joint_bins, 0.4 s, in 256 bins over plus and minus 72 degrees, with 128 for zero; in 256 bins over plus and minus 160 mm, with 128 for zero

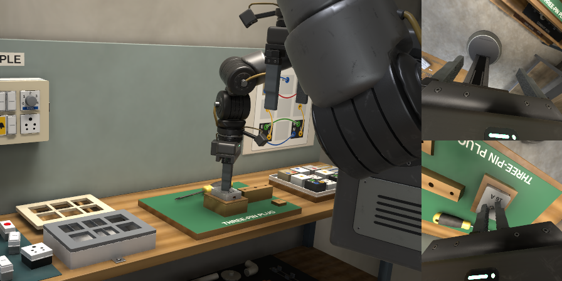R joints 102 32 -125 82 -63 14 -62, 592 -327 945, 0 0 -100, -38 92 0, 15. L joints 147 -4 -101 114 -47 45 -140, 313 -48 1228, 0 0 -100, 0 -100 0, 110. Torso joints 785. Camera -69 762 1344, 54 -81 -22, -82 -56 7

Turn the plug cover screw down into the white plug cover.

128 128 129 127 127 128 39 34 128 128 128 128 128 128 128 255 128
